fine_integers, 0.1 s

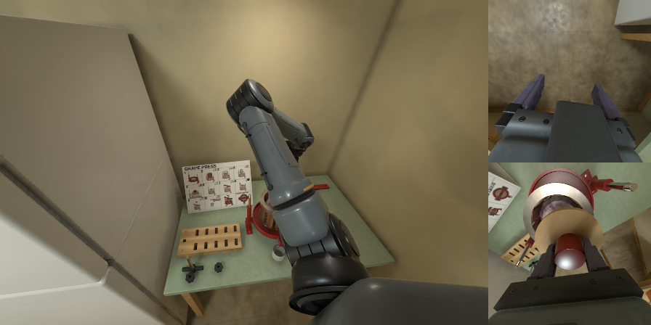R 22 -638 1058, 4 17 -99, -97 25 0, 51. L 350 160 851, 0 0 -100, 0 -100 0, 94. Base. Head -85 37. Camera 167 -87 1624, 6 -80 -60, -100 -8 0
2176,-63785,105837,-18373,23730,1602,5114,35038,15966,85131,-31414,2,-4,9400,0,0,0,-14902,6461

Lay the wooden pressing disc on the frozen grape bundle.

3937,-65041,103345,-17557,24259,1600,4155,35026,15971,85132,-31417,1,2,9400,1,3,-1,-14890,6467
